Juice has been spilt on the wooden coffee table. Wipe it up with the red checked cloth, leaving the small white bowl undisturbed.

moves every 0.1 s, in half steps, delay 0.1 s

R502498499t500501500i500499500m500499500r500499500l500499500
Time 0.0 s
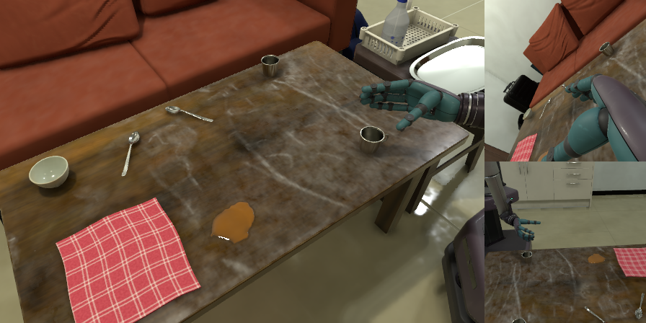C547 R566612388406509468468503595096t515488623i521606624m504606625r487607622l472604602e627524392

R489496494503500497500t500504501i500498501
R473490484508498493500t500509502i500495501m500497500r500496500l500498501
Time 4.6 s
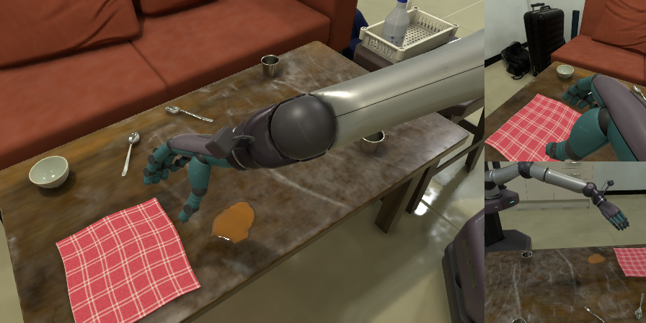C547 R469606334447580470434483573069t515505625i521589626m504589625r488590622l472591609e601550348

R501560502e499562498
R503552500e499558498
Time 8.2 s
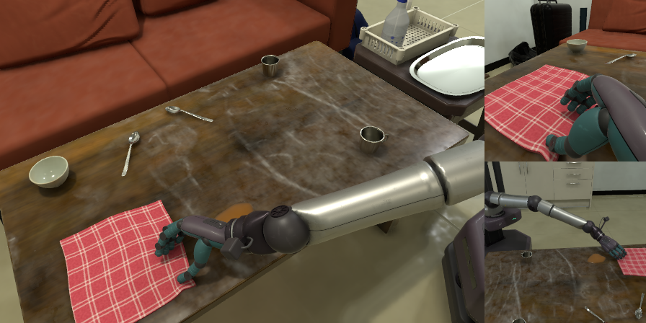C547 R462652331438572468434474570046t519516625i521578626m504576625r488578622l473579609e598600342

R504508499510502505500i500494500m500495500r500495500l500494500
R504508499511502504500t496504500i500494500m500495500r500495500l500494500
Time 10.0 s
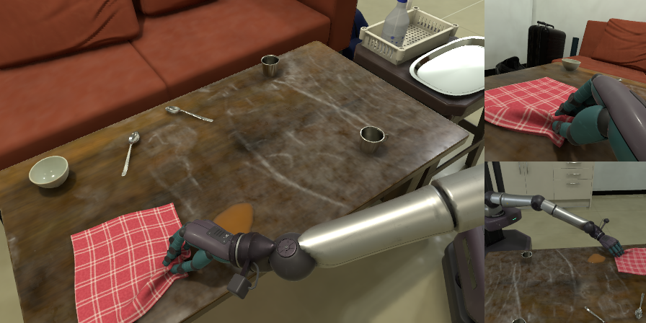C547 R462652331431572490440452564001t518535625i521553626m504550626r488554622l473552610e599602333

R524460522499506490500t501533485i498479491m501491495r500496498
R527468525498508486500r500498499
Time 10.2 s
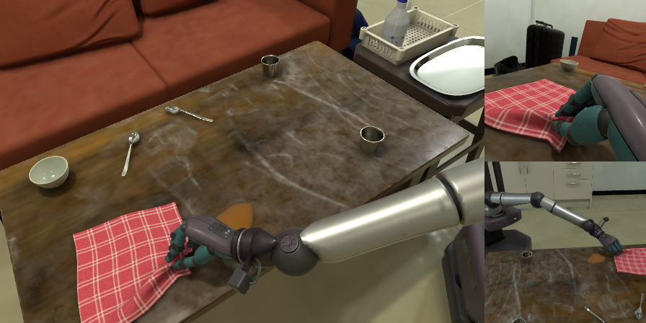C547 R464649332432573491440453565000t517536625i521552626m505549626r488552621l473549609e599598333

R521480519r500498500
hold
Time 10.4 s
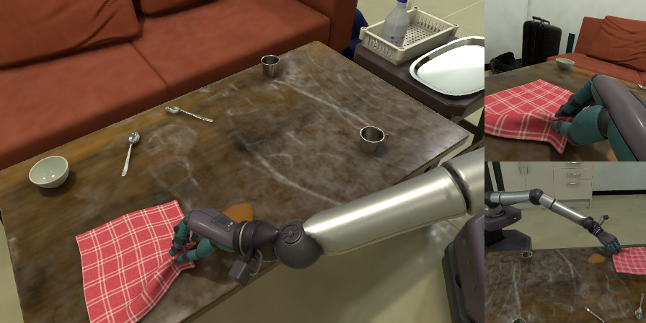C547 R465647333434575492440455566000t517536625i521552626m505549626r488550620l473549609e600592334

R507496505500502497500
R504498502r500498500
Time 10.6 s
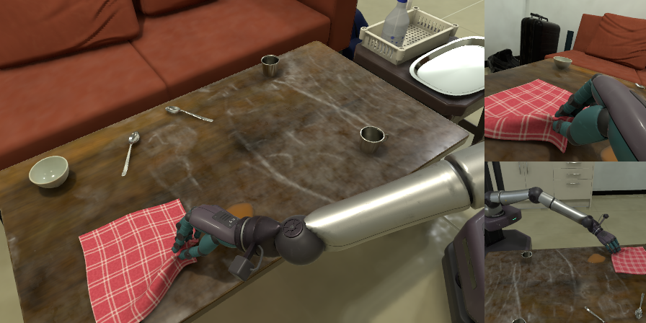C547 R467646334436577492440457567000t517536625i521552626m505549626r488549621l473549609e600590335

hold
hold
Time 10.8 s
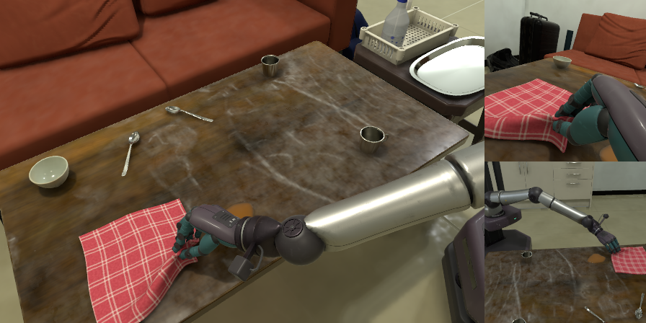C547 R467646335436577492440457567000t517536625i521551626m505549626r488549621l473549609e600590335

R521504500499504490500r501498499e505484496
R543514500499508480500
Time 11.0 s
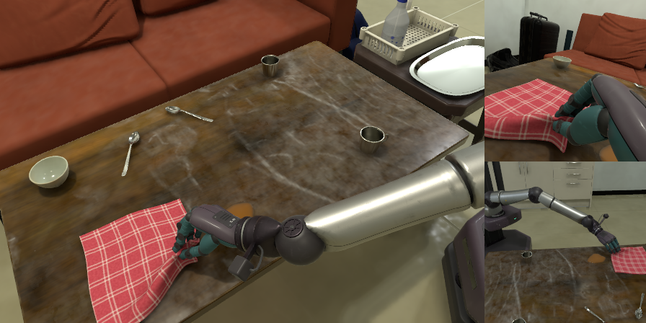C547 R467646335436577493440457567000t517536625i521551626m505549626r488548621l473549609e600590335

R572524498499512474500
R594532498499514474500
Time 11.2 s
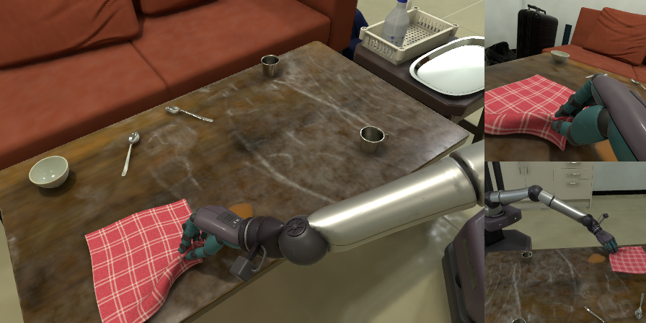C547 R471648335441581494439461569000t517536625i521551626m505549626r488547620l473549609e601587335

R609532498499516480500
R617528504499518487500
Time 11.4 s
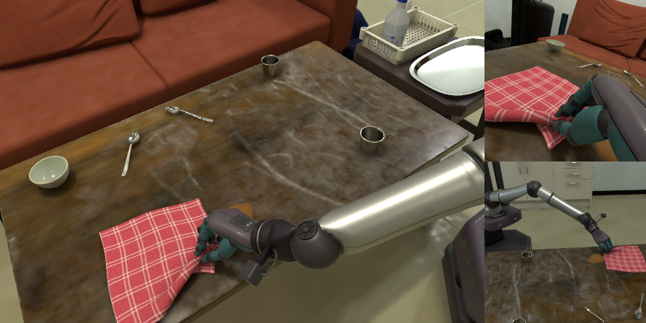C547 R479651334447584496439465571000t517536625i521551626m505549626r489547620l473549609e602581334

R618518520501518492500
R612512543500520494500e541428480
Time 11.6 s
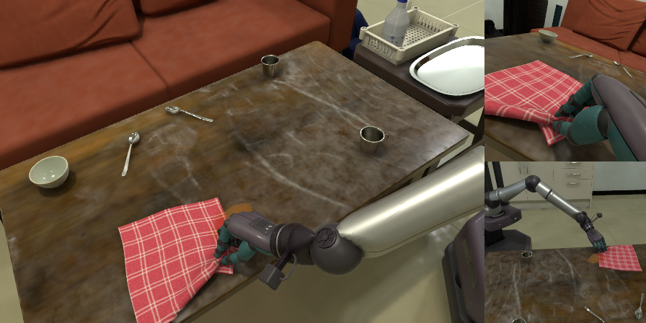C547 R486652334449586497441467574000t517536625i521551626m505550626r489547620l473549609e605574332

R593512570500520494500r500501500e532444494
R569510594499522496500
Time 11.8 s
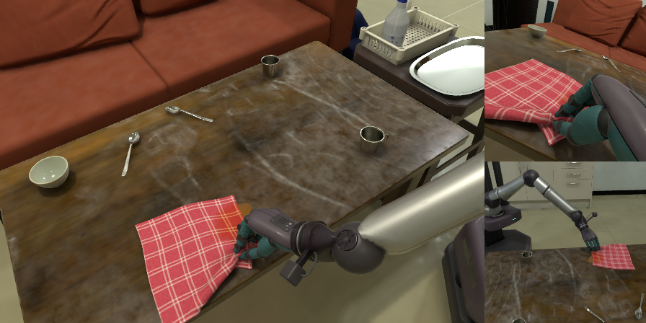C547 R495653336450586500444467576000t517536625i521551626m505550626r489547620l473549609e609567331

R535510610500520497500
R498510616499518498500r499502501
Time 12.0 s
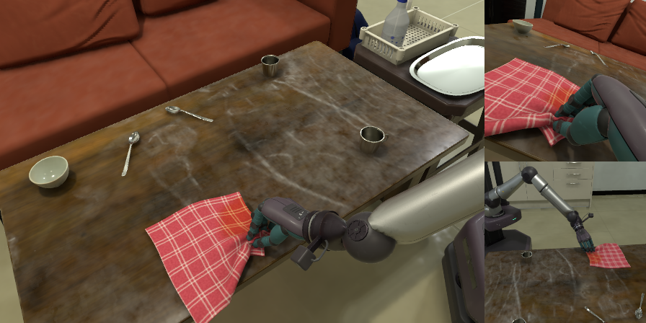C547 R501653343450587503449468580000t517536625i521551626m505550626r489546619l473549609e611563331

R458510608500512500500
R426510588500504500500
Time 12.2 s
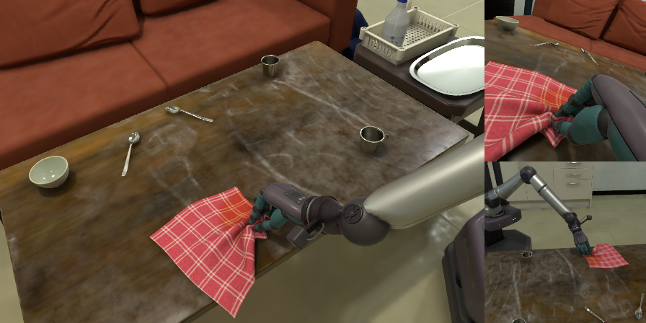C547 R502653354451587506454468583000t517536625i521551626m505550626r489546619l473549609e611562334

R403510556500496503500
R391510524501488504500
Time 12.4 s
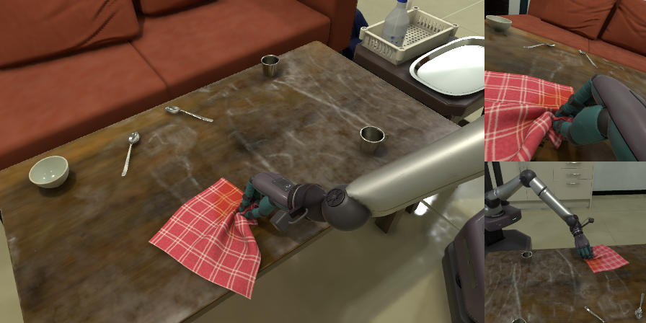C547 R495653361451587506454468583000t517536625i521551626m505550626r488546619l473549609e609566338

R394510481501482507500
R406510447499478508500
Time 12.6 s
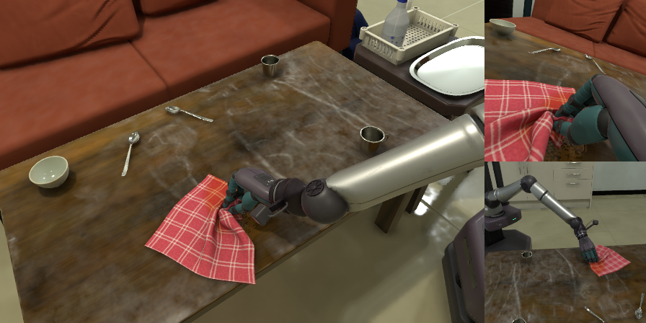C547 R487653362450587505452468581000t517536625i521551626m505550626r488546619l473549609e605572342

R432510416499476508500
R462510395500478506500
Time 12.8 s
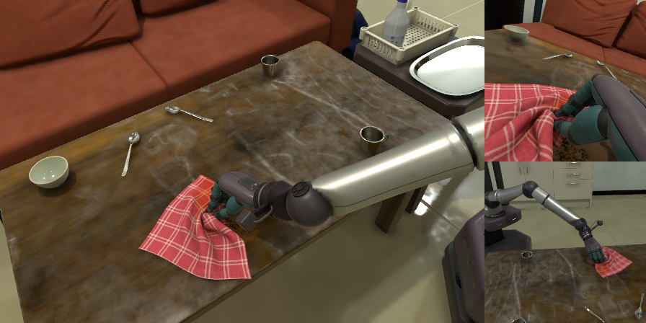C547 R481653360449586503449467579000t517536625i521551626m505550626r488547619l473549609e602579344

R504510388498484501500r500501501e502504448
R539510392497490497500
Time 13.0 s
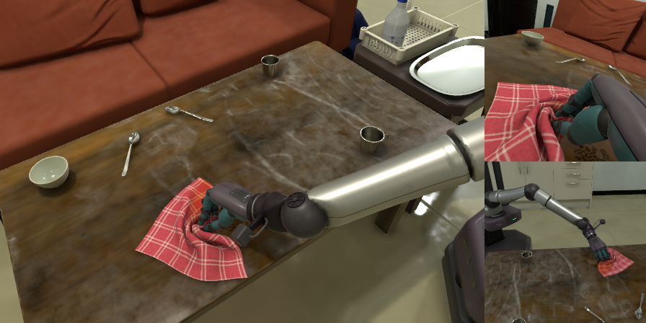C547 R476653350447585500444465575000t517536625i521551626m505549626r488550620l473549609e601583342

R574510412498498494500
R599510443499506493500
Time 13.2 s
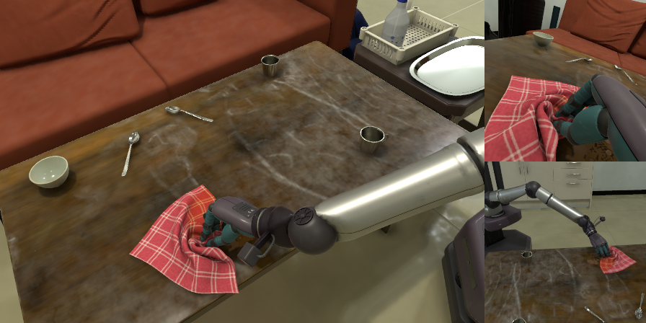C547 R479653341448585498442466574000t517536625i521551626m505549626r488552621l473549609e602581337

R610510484499512493500
R610510523499516496500
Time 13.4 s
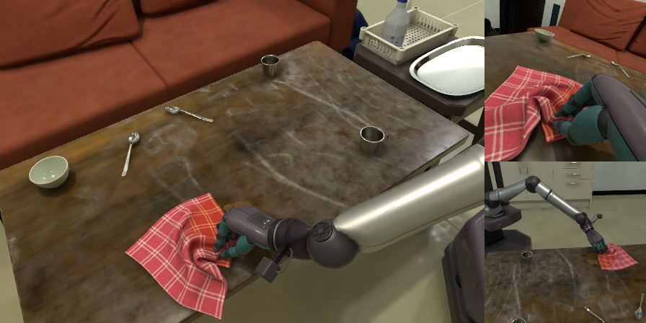C547 R487653337449586499442467575000t517536625i521551626m505550626r488552621l473549609e605575333

R593510562499520496500r500498499
R569510591497522497500
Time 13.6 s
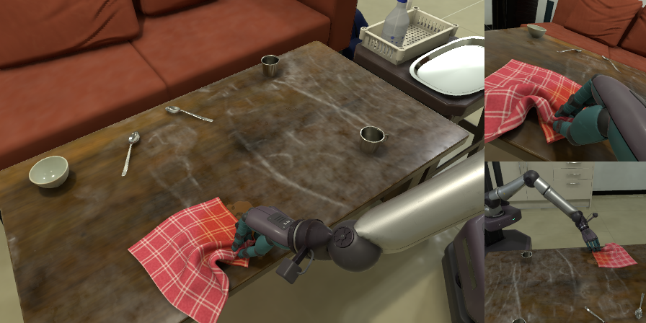C547 R496653339450587501445467577000t517536625i521551626m505550626r488550620l473549609e609568331

R531510608499520498500e501488526
R492510613499516498500e485514537
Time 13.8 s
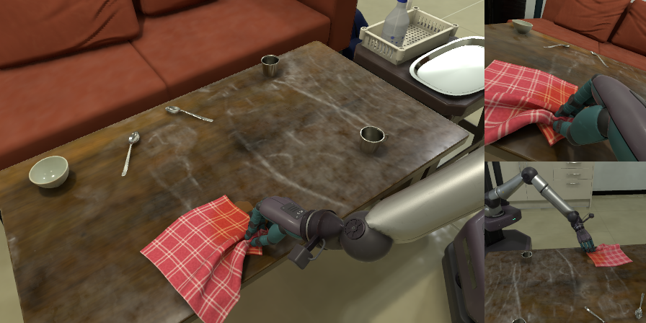C547 R501653346451587504450468580000t517536625i521551626m505549626r488548619l473549609e611564331

R452510600500510500500
R419510581501502502500
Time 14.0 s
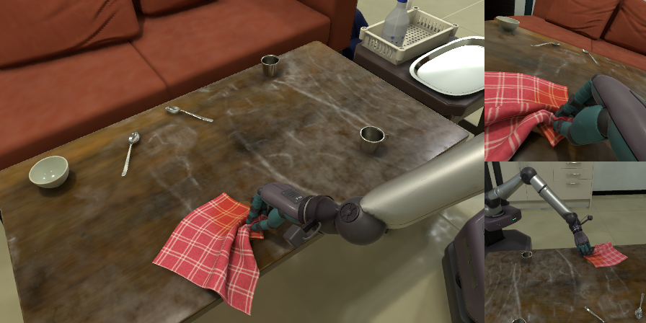C547 R501653352451587505453468582000t517536625i521551626m505549626r488548619l473549609e611563334

R399510543501492504500
R392510507501486504500
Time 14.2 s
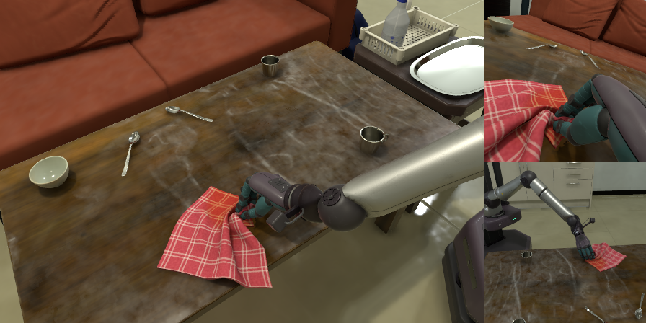C547 R493653361451587506454468583000t517536625i521551626m505549626r488548619l473549609e608567338

R402510463500480506500
R418510430498478507500
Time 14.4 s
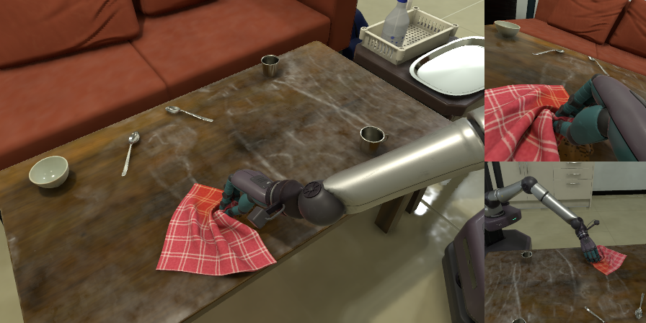C547 R485653361450586504451467581000t517536625i521551626m505549626r488548619l473549609e604574342

R454510405500478506500
R489510390500482503500
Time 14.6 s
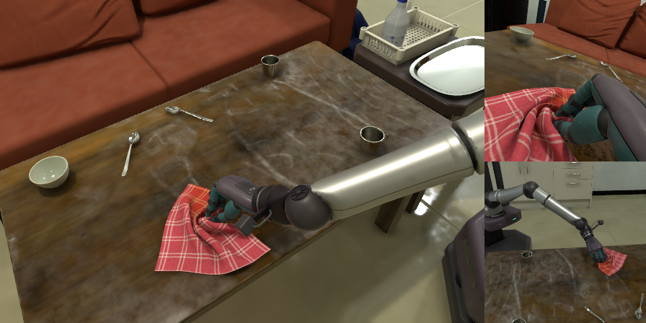C547 R478653355448586501446467578000t517536625i521551626m505549626r488549619l473549609e602580343

R534510393499490498500e513476441
R567510410499498496500
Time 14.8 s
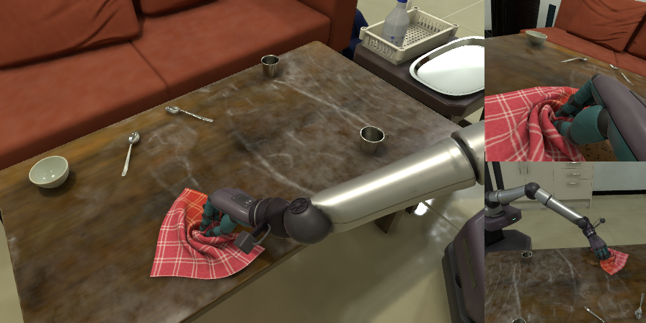C547 R478653347448585499443466575000t517536625i521551626m505549626r487551620l473549609e601582340

R595510444498504494500r501498500
R609510482498510494500
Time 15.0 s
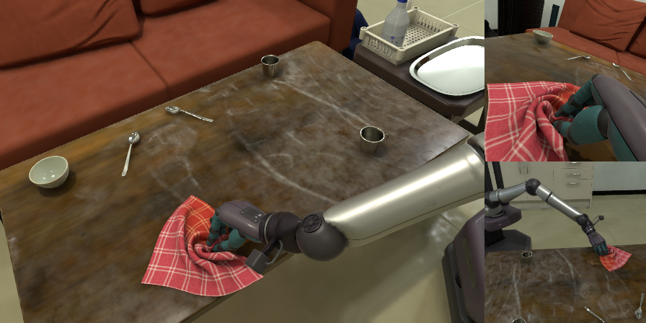C547 R483653339449586499442466574000t517536625i521551626m505549626r487552621l473549609e603578335

R604510529499516496500
R589510566499520496500r500498499
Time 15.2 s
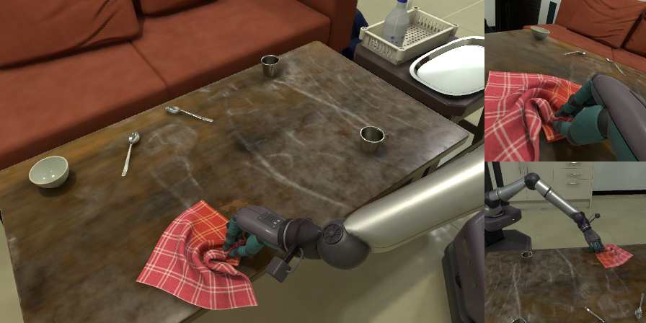C547 R492653338450586500444467576000t517536625i521551626m505549626r488552621l473549609e607571331

R553510597500520497500
R515510609499518498500
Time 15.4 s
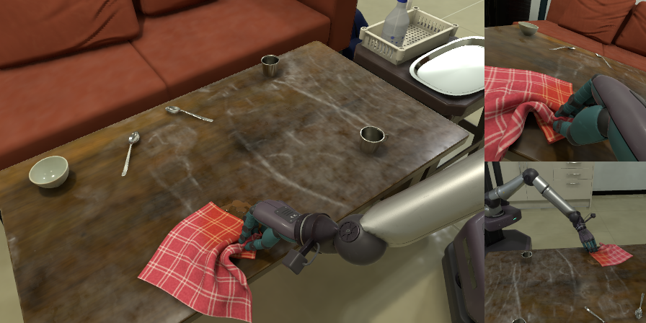C547 R499653343450587503448468579000t517536625i521551626m505549626r488550620l473549609e610566331

R469510604
R432510583500504500500
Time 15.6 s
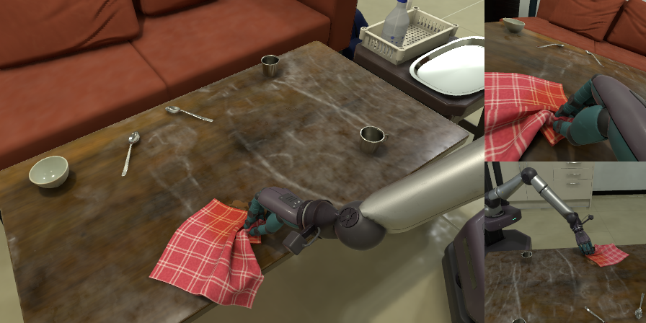C547 R499653352451587505452468582000t517536625i521551626m505549626r488549619l473549609e610564333

R406510544500494503500
R398510504501486504500
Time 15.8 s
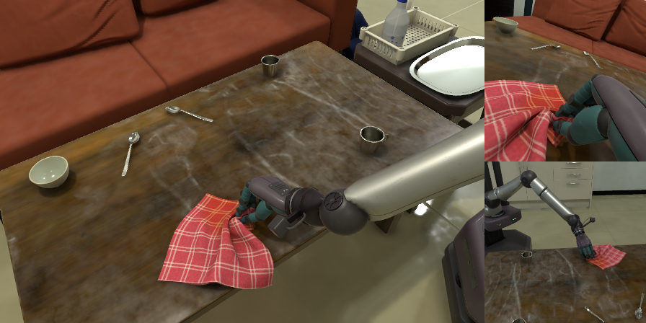C547 R494653358451587505452468582000t517536625i521551626m505549626r488548619l473549609e608567337

R414510459500482506500e467580502
R440510425500480506500
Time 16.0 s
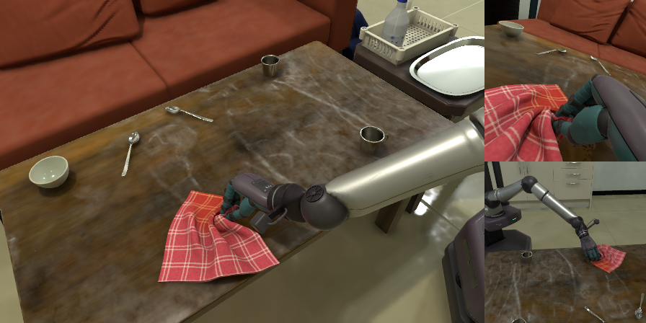C547 R485653358450586504450467580000t517536625i521551626m505549626r488549619l473549609e605573341

R485510404500484503500
R526510405499490498500
